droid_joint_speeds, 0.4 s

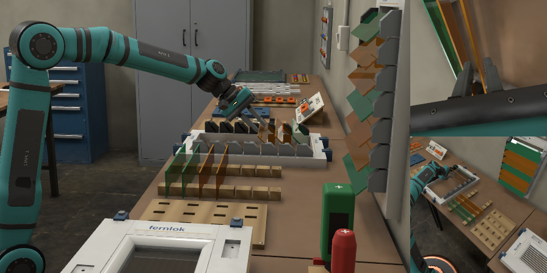R joints -24 6 101 -43 44 -24, 805 217 89, 67 -22 -71, -68 21 -71, 20. Base. Camera 393 -1343 483, 14 96 -26, 99 -15 -1

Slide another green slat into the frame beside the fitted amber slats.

[0.13, -0.23, 0.08, 0.56, 0.22, -0.55, 0.82, 0.000, 0.000, 0.000]
